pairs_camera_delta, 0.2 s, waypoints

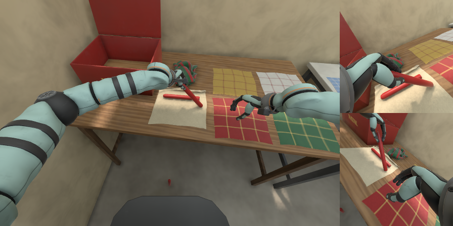R 258 0 538, -30 61 73, -17 -79 59, 32, tips 13 17 105, 17 61 105, 3 62 105. L 66 -125 620, 48 46 75, -11 88 -47, 14, tips 12 -25 104, 17 -49 104, 3 -53 105. Base. Head 0 46. Camera 1362, 0 -60 -80

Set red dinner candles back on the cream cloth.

R: position x=-1 y=+0 z=+0 rotation rx=+0.0 ry=+0.1 rz=+0.0 grip=+1 thumb thumb_x=+0 thumb_y=+0 thumb_z=+0 index index_x=+0 index_y=+0 index_z=+0 | L: position x=-18 y=+6 z=+13 rotation rx=-1.1 ry=+6.4 rz=-4.8 grip=-14 thumb thumb_x=-1 thumb_y=-12 thumb_z=-4 index index_x=+1 index_y=+0 index_z=+0 middle middle_x=+1 middle_y=+9 middle_z=-4 | base forward=+0 left=+0 turn_left=+0.0
